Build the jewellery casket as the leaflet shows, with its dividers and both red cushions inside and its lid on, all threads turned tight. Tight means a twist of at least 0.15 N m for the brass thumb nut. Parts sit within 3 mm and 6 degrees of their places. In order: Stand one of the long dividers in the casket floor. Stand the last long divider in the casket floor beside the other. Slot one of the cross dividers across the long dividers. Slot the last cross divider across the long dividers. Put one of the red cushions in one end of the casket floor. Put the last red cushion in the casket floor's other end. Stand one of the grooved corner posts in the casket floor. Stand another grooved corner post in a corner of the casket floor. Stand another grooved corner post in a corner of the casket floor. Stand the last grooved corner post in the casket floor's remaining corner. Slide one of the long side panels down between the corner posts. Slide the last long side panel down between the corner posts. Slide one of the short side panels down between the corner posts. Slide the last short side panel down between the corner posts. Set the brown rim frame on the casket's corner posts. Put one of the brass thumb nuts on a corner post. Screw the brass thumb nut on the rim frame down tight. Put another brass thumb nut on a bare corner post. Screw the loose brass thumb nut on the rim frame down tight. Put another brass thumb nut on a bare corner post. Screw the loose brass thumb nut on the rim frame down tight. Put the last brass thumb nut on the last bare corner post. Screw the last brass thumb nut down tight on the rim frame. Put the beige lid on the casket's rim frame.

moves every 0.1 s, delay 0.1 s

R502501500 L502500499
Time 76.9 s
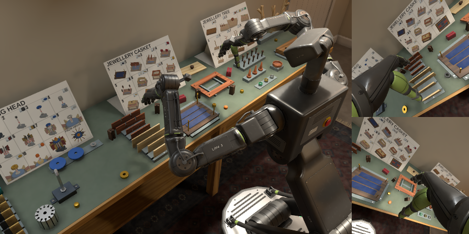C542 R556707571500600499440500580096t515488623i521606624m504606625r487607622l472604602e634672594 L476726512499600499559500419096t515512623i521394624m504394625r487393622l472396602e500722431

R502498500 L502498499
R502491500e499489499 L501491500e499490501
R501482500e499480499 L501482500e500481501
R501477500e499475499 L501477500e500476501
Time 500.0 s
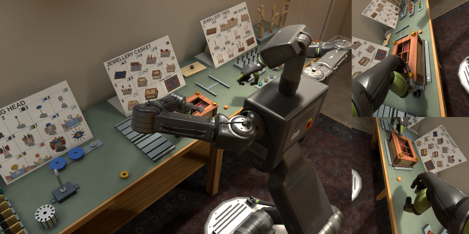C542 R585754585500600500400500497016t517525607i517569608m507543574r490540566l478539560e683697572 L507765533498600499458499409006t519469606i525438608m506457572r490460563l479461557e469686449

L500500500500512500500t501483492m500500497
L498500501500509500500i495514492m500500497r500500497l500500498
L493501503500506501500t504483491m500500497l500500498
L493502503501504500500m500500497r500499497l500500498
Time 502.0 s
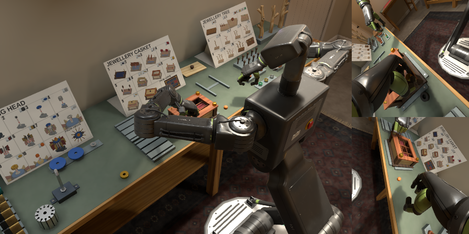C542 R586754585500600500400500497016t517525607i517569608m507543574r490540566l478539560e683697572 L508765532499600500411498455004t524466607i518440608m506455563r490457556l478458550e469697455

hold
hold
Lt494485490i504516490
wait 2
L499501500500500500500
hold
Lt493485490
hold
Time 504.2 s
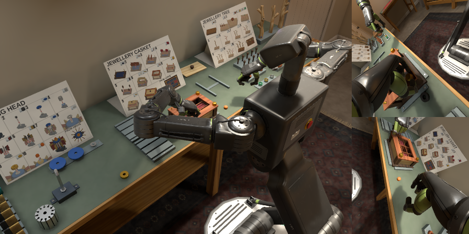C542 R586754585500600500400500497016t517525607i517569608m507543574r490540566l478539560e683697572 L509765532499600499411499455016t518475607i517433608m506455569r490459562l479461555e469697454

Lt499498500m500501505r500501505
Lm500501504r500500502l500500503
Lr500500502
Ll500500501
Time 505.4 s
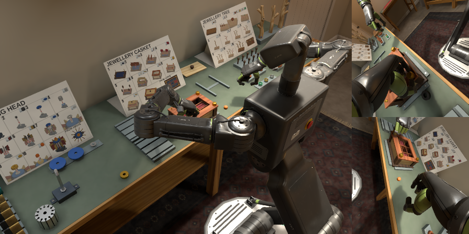C542 R585754585500600500400500497016t517525607i517569608m507543574r490540566l478539560e683697572 L506765533498600499411498454014t517473607i517433608m506456574r490460566l478461559e469697455

L500501499
hold
Lt500495500i500505500
hold
Li500501499
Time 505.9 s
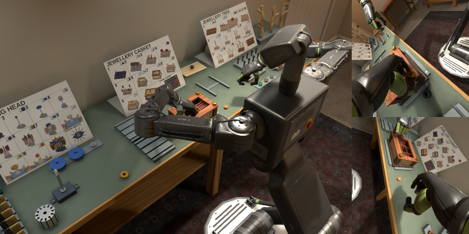C542 R586754585500600500400500497016t517525607i517569608m507543574r490540566l478539560e683697572 L506765534498600499411498454009t517470607i517435609m506456574r490460566l478461559e469697456

hold
Lt500499499i500499499
Lt500498500
Lt500497500
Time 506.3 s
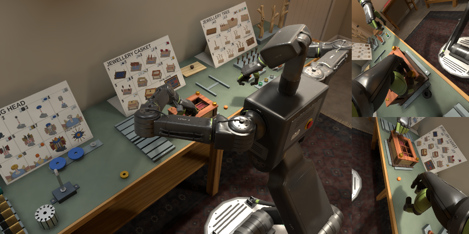C542 R585754585500600500400500497016t517525607i517569608m507543574r490540566l478539560e683697572 L506765534498600499411498454008t517468606i517434608m506456574r490460566l478461559e469697456

hold
Lt500501500
Lt501498498i501506498m500500499r500500499l501500499
Lt501495496i501508496m500500497r500500497l501500497
hold
Lt500494497i501507497m500500497r500500497l501500497
Lm500500497r500500497l501500498
Lm500500497l500500498
Lm500500497r500500497l500500498
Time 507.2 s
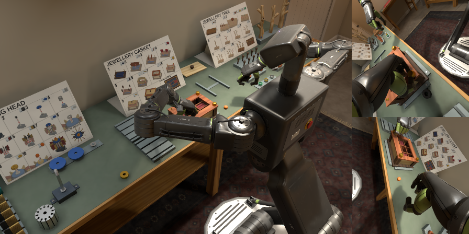C542 R585754585500600500400500497016t517525607i517569608m507543574r490540566l478539560e683697572 L506765534498600499411498454005t517466605i518435607m506456569r490460561l479461555e469697456

Lt501495498m500500497l500500498
L500501498501501500500m500500497r500499497l500499498
L500501498501503500500
L500501498500505500500i502508497m500500497r500499498l500499499
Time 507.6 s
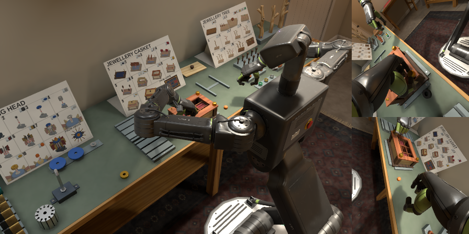C542 R586754585500600500400500497016t517525607i517569608m507543574r490540566l478539560e683697572 L506765534498600500410498456005t518466606i518435607m506456565r490459558l479460552e469698455

L500501498500508500500t501493497i502510496m500499498r500499498l500499499
L500501498500510500500t501491496i502511495m500499498
L500501498500511500500t501489495i502513494r500499499l500499499
L500501498500511500500t501487494i503514493r499498499
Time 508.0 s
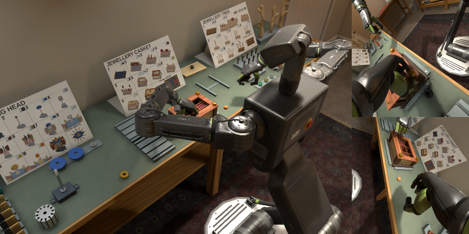C542 R586754585500600500400500497016t517525607i517569608m507543574r490540566l478539560e683697572 L506765534498600500405498468005t519465606i518435608m506455563r490458556l478459551e470699458

L500501498500511500500t500486493i503516492e502496509
L500501497499511500500t500486492i503516491
L500501497499511501500
L500502497500511500500
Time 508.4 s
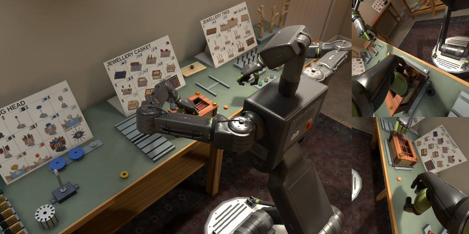C542 R586754586500600500400500497016t517525607i517569608m507543574r490540566l478539560e683698572 L506765534498600500401498483004t519465606i517435608m506455563r489457556l478458551e471699463

L500502496500508500500
L500501496500506500500
L500501496500505500500
L500502495500504500500
